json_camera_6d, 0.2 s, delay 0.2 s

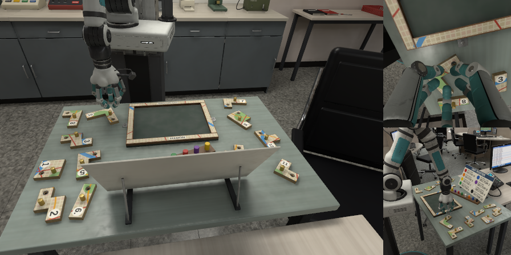R -314 -99 895, -4 78 62, -84 31 -45, 30, tips 0 -23 147, 21 -7 146, 14 18 147, -14 18 147, -21 -7 146. Base. Camera 568, 4 -79 -62
{"arm": {"position": [-0.314, -0.099, 0.895], "rotation": [0.548, 0.537, -0.641, -0.835, 0.313, -0.453], "gripper": 0.030, "thumb": [0.000, -0.023, 0.147], "index": [0.021, -0.007, 0.146], "middle": [0.014, 0.018, 0.147], "ring": [-0.014, 0.018, 0.147], "little": [-0.021, -0.007, 0.146]}, "base": [0.000, 0.000, 0.000]}

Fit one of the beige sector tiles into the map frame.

{"arm": {"position": [-0.330, -0.093, 0.917], "rotation": [0.266, 0.607, -0.749, -0.963, 0.135, -0.232], "gripper": 0.030, "thumb": [0.000, -0.023, 0.146], "index": [0.022, -0.007, 0.146], "middle": [0.014, 0.019, 0.146], "ring": [-0.014, 0.019, 0.146], "little": [-0.022, -0.007, 0.146]}, "base": [0.000, 0.000, 0.000]}
